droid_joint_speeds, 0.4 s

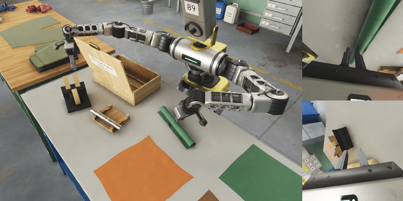R joints 114 65 -116 41 -37 87 10, 515 -506 112, 40 58 -71, -40 -59 -70, 29. L joints 106 54 -100 110 -59 76 -58, 382 142 43, -15 -39 -91, 93 -36 0, 16. Torso joints 227. Base. Camera 1009 524 780, -56 -51 -66, -67 74 0

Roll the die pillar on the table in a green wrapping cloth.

[0.00, -0.01, 0.00, -0.01, 0.00, 0.00, 0.00, 0.73, -0.04, -0.07, 0.00, -0.09, -0.01, -0.01, -0.02, 0.86, 0.000, 0.000, 0.000, 0.000]
